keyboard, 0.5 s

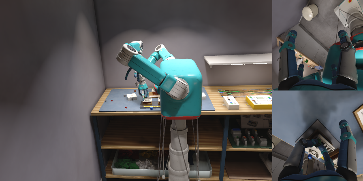R 18 778 1794, 6 100 -2, 99 -7 -10, 4, tips 0 -8 121, 75 0 122, 0 10 122, -76 0 121. L -25 438 1319, -6 87 -49, 10 50 86, 126, tips 0 73 123, 73 0 123, 0 -73 123, -73 0 123. Base. Camera 864, -3 37 93, 100 7 0

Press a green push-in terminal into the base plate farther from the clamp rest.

R> f3 x4 middle 0 -1 1
